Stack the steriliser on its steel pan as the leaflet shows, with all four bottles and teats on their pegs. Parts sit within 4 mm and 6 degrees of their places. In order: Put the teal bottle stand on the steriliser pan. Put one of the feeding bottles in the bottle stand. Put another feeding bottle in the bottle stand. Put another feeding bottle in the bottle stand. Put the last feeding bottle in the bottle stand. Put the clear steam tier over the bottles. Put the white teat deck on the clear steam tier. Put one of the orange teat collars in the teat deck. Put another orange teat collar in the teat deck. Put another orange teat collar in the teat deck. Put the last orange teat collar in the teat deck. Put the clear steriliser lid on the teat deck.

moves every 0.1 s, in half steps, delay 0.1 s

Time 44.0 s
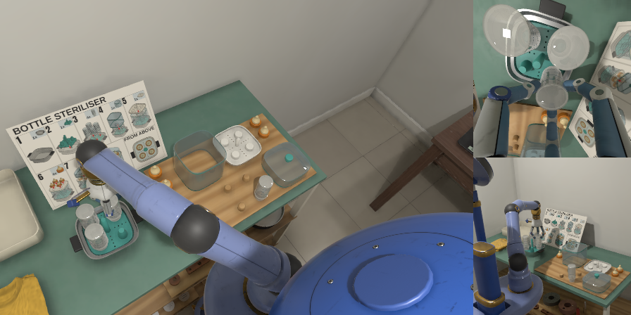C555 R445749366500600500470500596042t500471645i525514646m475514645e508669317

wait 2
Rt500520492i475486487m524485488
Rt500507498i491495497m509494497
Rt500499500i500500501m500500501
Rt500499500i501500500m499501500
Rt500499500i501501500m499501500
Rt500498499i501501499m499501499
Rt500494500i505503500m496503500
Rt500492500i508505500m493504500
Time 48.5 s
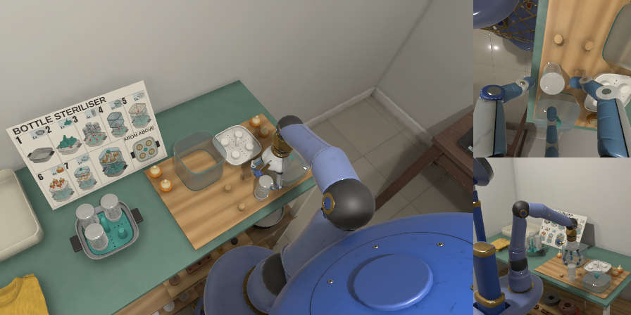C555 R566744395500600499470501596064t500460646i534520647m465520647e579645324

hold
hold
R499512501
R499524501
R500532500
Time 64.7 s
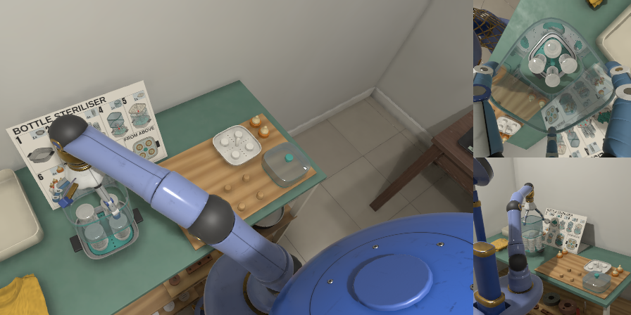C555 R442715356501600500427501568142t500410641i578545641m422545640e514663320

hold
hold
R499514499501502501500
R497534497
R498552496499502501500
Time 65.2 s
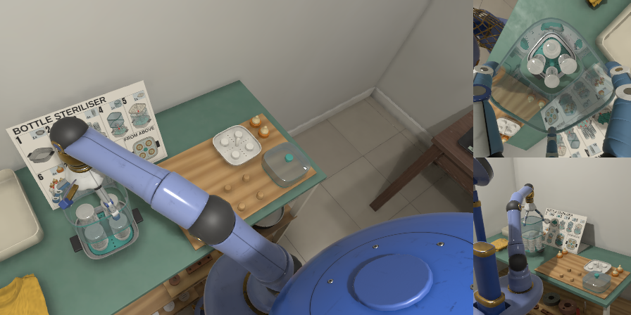C555 R442716356500600500427500569142t500410641i578545641m421545640e515663319

R499562499
R500566500
R500568500
R500562500
R500558500
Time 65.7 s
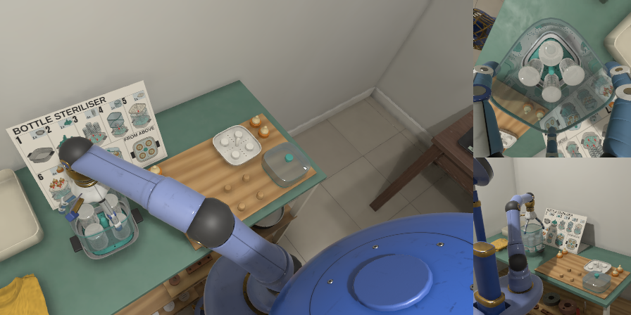C555 R442733356500600500428500569142t500410641i578545641m421545640e514663318

R500542500
R500528500
R501520501
R501518501
R500514500
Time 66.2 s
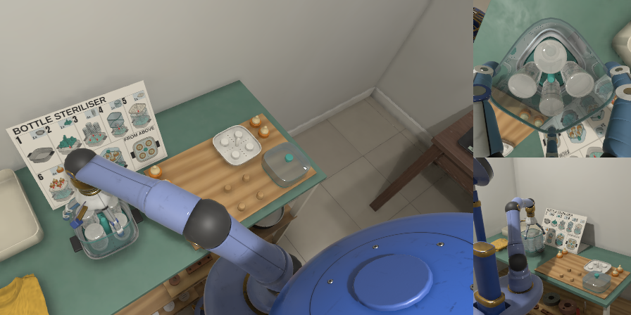C555 R442744356500600500428500569142t500410641i578545641m421545640e513664318

R501510499
R501504499t500532509i460478510m541474510
R500500500
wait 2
R500500500t500516506i481489508m520487508
Rt500499500i500500501m500500501
Ri501500500m499500500
Rt500499499i500500499m500500499
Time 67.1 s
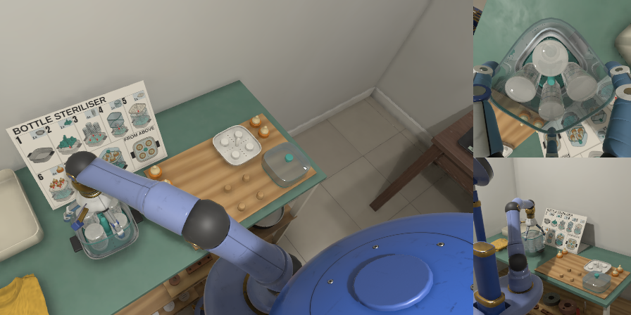C555 R442746356500600500428500569142t500407640i580546640m419546639e512665318

Rt500499499i500500499m500500499
Rt500498498i501501498m499501498
Rt500490492i509506494m491505494
Rt500487489i515509489m486509490
Rt500490492i511507492m490506493
Rt500496497i504502497m497502498
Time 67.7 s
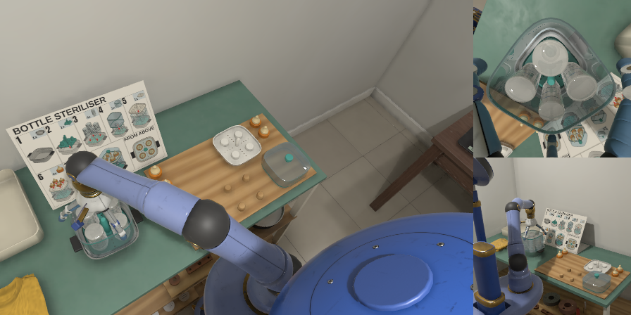C555 R442746356500600500428500569142t500398632i589551634m410551633e512664318

R500490500
R500476500
R501462501
R503454500501500499500
R503454500
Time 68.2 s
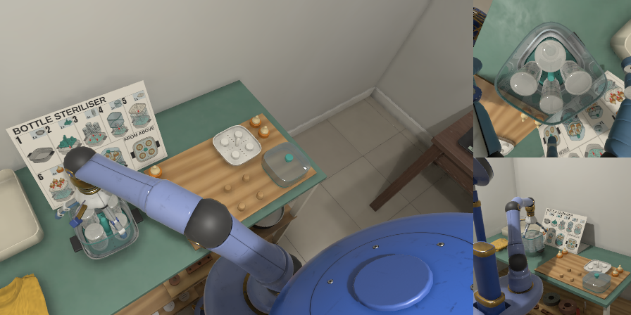C555 R442742356499600500428500569142t500394629i593553631m407554631e513664318

R500466500
R499476501
R500486500
R500490500
hold
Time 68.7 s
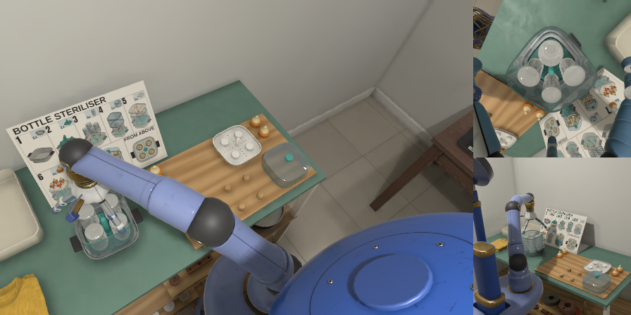C555 R442733356500600500428500569142t500394629i593553631m407554631e514663318

hold
hold
R513500512t500506506i494497504m505497503e504496496
R530500527t500512510i489494508m510494507
R552500544t500512510i489494509m510494508
R567500560t500513509i491495507m510494508
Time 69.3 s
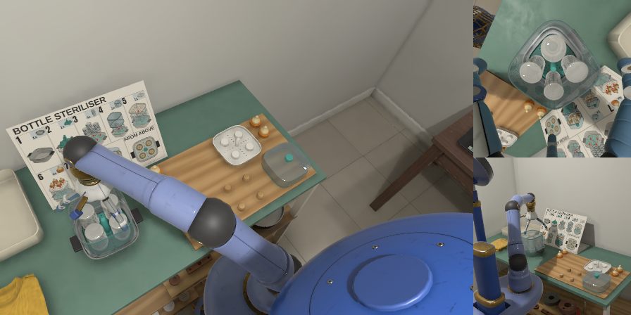C555 R444733358500600500428500569142t500400635i587551635m412551634e516662318

R578498569500498500500t500512507i490494507m510494507
R582498573t500511506i488493507m512493507
R585500573499498499500t500508503i489493505m511494505
R584500575500496497500t500506502i491494503m509495503
R584502575t500505501i491495501m508495502
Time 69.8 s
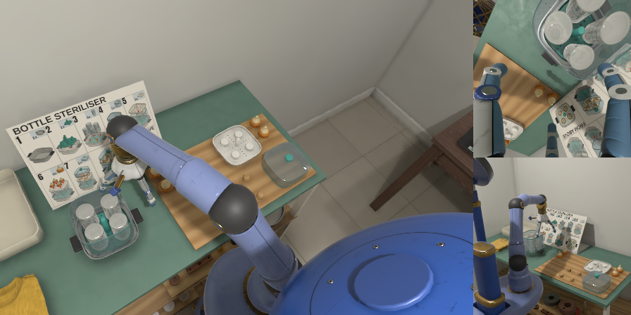C555 R464733376499600500427500568142t500418646i571541646m428541645e526655324

R584504575501498499500t500504500i489494500m510494500
R585508573500498500500t500506500i490494500m511494500
R584508575500498500500t500509500i490494500m510494500e514500523
R582512573501496499500t500510500i490494500m511494500
R582514573t500509500i490494500m511494500
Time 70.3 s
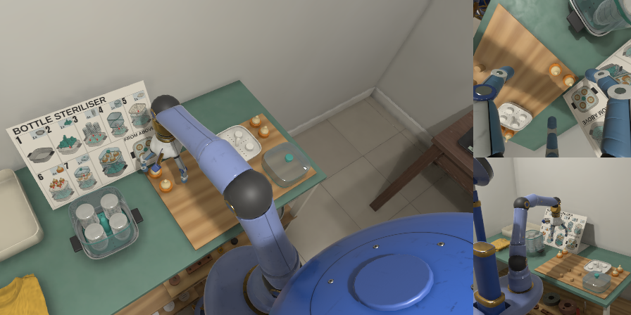C555 R484734394500600499425500567121t500426647i557533647m442533647e532654330

R584516575501498499500t500508500i490494500m510494500
R584518575500498500500t500508500i490494500m510494500
R581522572500496500500t500509500i490494500m510494500
R581524572t500509500i489494500m510494500
R582526570501498499500t500510500i489494500m510494500
